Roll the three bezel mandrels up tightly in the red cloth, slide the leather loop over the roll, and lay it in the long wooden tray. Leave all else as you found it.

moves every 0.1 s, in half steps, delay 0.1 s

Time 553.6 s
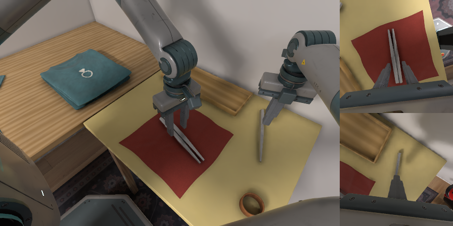C549 R575624346500600500595500468000e562556262 L502625342500600500418500443041e446515389

hold
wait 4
R498500498 L496502501
hold
hold
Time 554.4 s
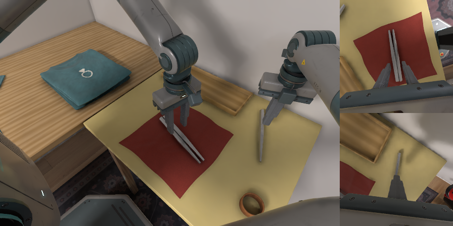C549 R575624346500600500595500468000e562556262 L501624343500600500418500443041e445514389

hold
R498500500500500500530
hold
hold
hold
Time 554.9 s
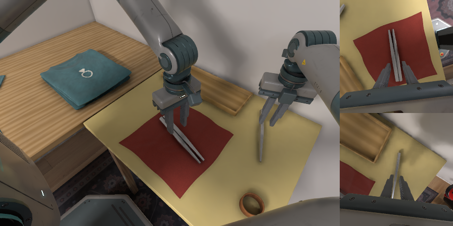C549 R575624346500600500595500468030e562556262 L501624343500600500418500443041e445514389

R496504499
R494516499
R492524502500502500500e499502506
R494522501
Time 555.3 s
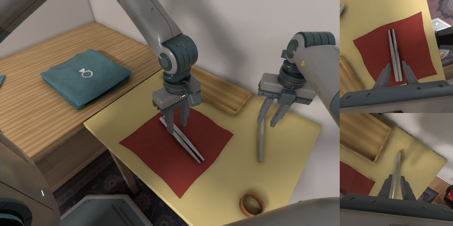C549 R575625346500600500595500468030e562556262 L501624343500600500418500443041e445514389

hold
hold
hold
R498516498 L488498529500500498496
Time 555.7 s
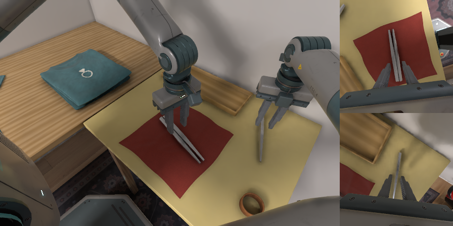C549 R574627347499600500594501467030e562557262 L501624343500600500418500443041e446514389

R500532498 L478494562500500498493
R500542500 L468488599495500497500
R498538502500500498470 L463486616493500495497e407504581
R498526500 L459484625491500494500
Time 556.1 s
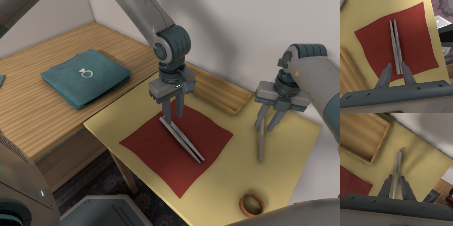C549 R575633347499600500594501467015e562560262 L497622357501600498418500443031e435514399

L459484625491500494497
L463486624491500494500
L466490620491500494500
L470490602491500494500e410520550
